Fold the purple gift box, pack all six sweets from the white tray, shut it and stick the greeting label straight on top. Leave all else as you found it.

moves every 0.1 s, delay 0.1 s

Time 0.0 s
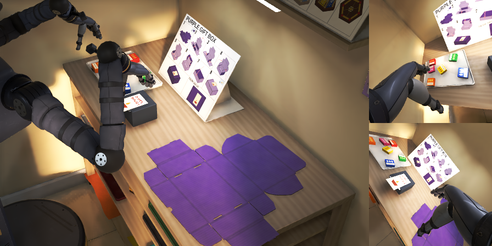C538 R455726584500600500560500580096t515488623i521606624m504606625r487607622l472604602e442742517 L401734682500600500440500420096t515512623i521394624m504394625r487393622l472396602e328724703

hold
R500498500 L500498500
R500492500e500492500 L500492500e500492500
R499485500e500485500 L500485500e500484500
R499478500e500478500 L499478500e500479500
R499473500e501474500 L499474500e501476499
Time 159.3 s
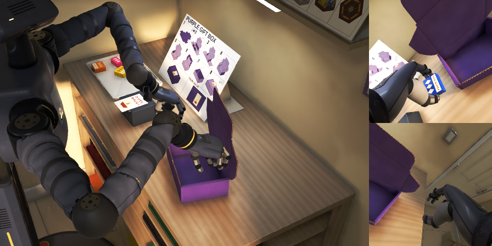C538 R516731496510599503597490522039t515520624i524573625m506574625r490540566l478539560e451692417 L486763589500600500403500477051t516487625i524421625m506421625r490457556l478458551e433694657

L524499448e539502454
L524500448e534504453
L524500449e529505453
L524499449e525504452
L524499449e521505451
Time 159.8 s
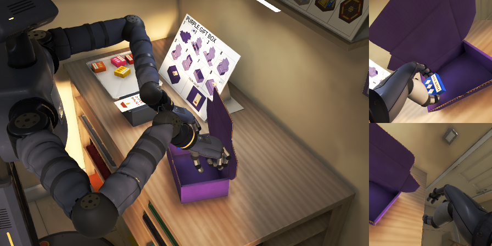C538 R516731496510599503597490522039t515520624i524573625m506574625r490540566l478539560e451691417 L499763562500600500403500477051t516487625i524421625m506421625r490457556l478458551e453695632

L524501449500501499500e517506450
L523504450e514508447
L517512462e509511457
L509521481
L503520496
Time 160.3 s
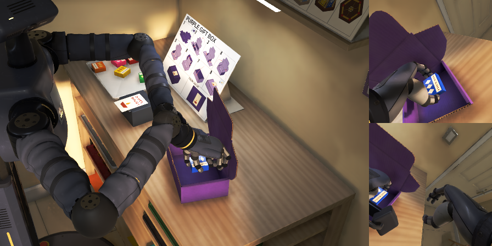C538 R516732496510599503597490522039t515520624i524573625m506574625r490540566l478539560e451692417 L511765536500600500402500478051t516487625i524421625m506421625r490457556l478458551e461699606

L500511502
hold
hold
hold
L500510500
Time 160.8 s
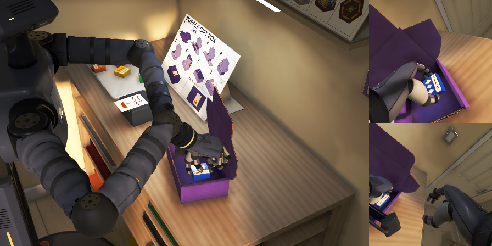C538 R516731497510599503597490522039t515520624i524573625m506574625r490540566l478539560e451692417 L512771535500600500402500478051t516487625i524421625m506421625r490457556l478458551e461702604

L500522501
L500534501
L500539500e493537495
L500531499e491536498
L499518500500500500500t501486498i499507499m500506499e493524500
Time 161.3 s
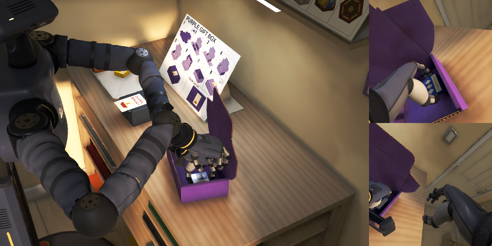C538 R516731496510599503597490522039t515520624i524573625m506574625r490540566l478539560e451692417 L512784535500600500402500478051t516487625i524421625m506421625r490457556l478458551e460712602

L500506501t500495500i500502500m500502500
Lt500501500i500499500m500499500
L500499500t500502500i500498500m500498500
Lt500503500i500497500m500497500
Lt500504500i500496500m500496500
Li500496500m500496500r500501502l500501504
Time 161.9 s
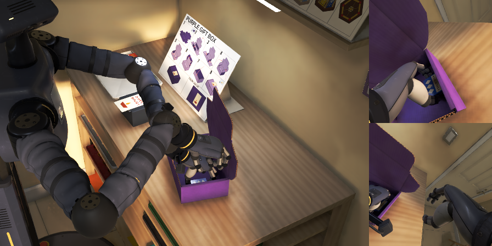C538 R516731496510599503597490522039t515520624i524573625m506574625r490540566l478539560e451691417 L512788535500600500402500478056t516489625i524419625m507418625r490457556l478458551e458718602

Lr500502506l500501503
Lr500500505l501502506
Lr500501503l500500503
Lr500500502l500500503
Lt500499500r500500502l500500502
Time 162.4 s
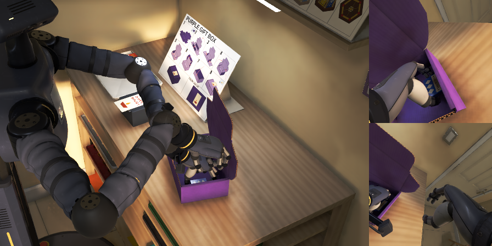C538 R516731496510599503597490522039t515520624i524573625m506574625r490540566l478539560e451691417 L512788535500600500402500478063t515493625i524415625m507415625r490459562l478460556e458718602

Lr500500502
L500498500t500501500i500498500m500498500r500500502
L500488500r500500502l501500501
L500476501t500504500i500496500m500496500r500500502
L499461503
L497452508500499501500i500497500m500497500r500501501l500501501e504474515
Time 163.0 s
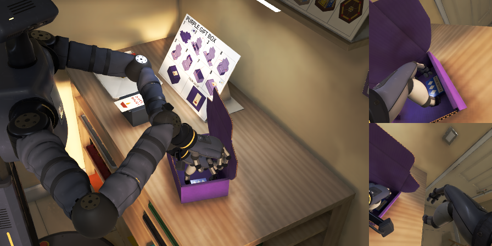C538 R516731496510599503597490522039t515520624i524573625m506574625r490540566l478539560e451691417 L512783535500600500402500478066t515494625i524413625m507413625r490459565l479460559e459716603

L493457523500494500500e501475524
L489470539500489500500e496483533
L486485549500487501500e491492539
L484494554500486501500e488497539
L483498555500485501500e485499540
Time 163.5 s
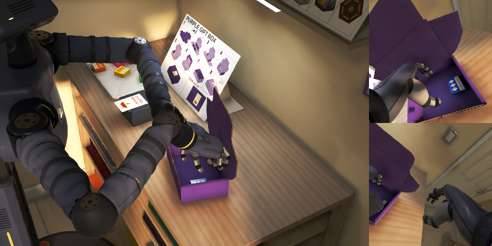C538 R516731496510599503597490522039t515520624i524573625m506574625r490540566l478539560e451691417 L508765549501600500406500466071t515496625i524410625m507410625r490460566l478461560e458706617

L483498555500485501500e482497541
L483498555501486501500
L483498555501486500500
L483499555500486500500
L483499555500486501500e474497534
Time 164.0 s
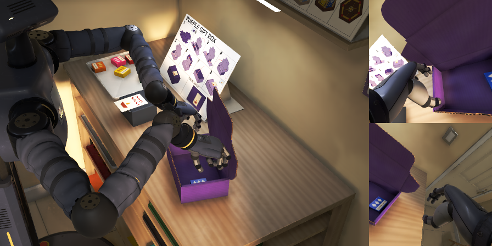C538 R516731496510599503597490522039t515520624i524573625m506574625r490540566l478539560e451691417 L499763578501600500418500443071t515496625i524410625m507410625r490460566l478461560e448706638

L482499554501485501500e473493533
L482498553501485500500
L481499553500486500500
L481499553500486501500
L481499553500486501500e465494526
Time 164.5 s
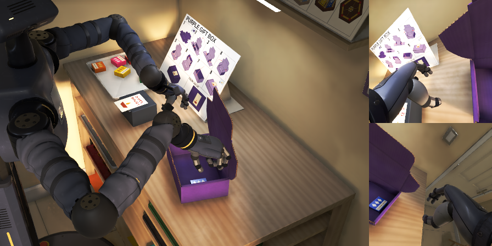C538 R516731496510599503597490522039t515520624i524573625m506574625r490540566l478539560e451691417 L490763607501600500436500423071t515496625i524410625m507410625r490460566l478461560e432704657

L481499553500486500500e464494523
L481499553501486500500e463495521
L480499553501486500500e463495518
L481499553500486500500e463494516
L481499553500486500500e463495514
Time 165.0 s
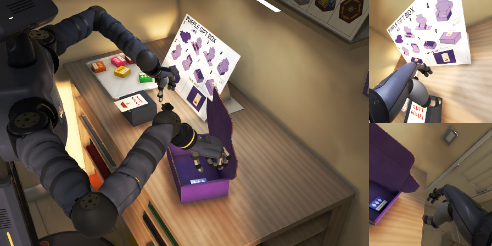C538 R516731496510599503597490522039t515520624i524573625m506574625r490540566l478539560e451691417 L480762635500600500458500409071t515496625i524410625m507410625r490460566l478461560e412701669

L481499553500486501500e466493511
L480499553501486501500
L481500553501486500500
L481502552500486500500
L481504553500486500500
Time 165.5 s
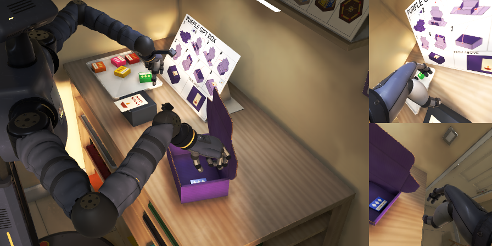C538 R516731496510599503597490522039t515520624i524573625m506574625r490540566l478539560e451691417 L470762664500600500483500402071t515496625i524410625m507410625r490460566l478461560e394698675

L480507553500486500500
L480509552501485500500
L481511551501486500500
L484519546501487500500
L486525539500489500500
